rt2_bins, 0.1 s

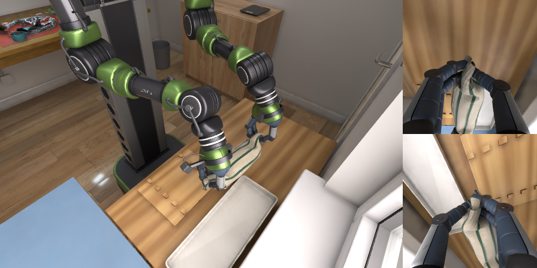R 542 -162 103, 1 -3 -100, -97 24 -1, 0, tips 0 -2 145, 12 10 147, -12 13 146. L 542 71 103, -1 0 -100, 100 0 -1, 0, tips 0 5 145, 12 -12 146, -12 -13 147. Base. Camera 733 -414 626, -47 51 -72, 72 69 2

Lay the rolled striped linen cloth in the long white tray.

0 128 128 128 128 128 128 255 128 128 128 128 128 128 128 128 128 128 128 128 128 128 128 255 128 128 128 128 128 128 128 128 128 128 126 128
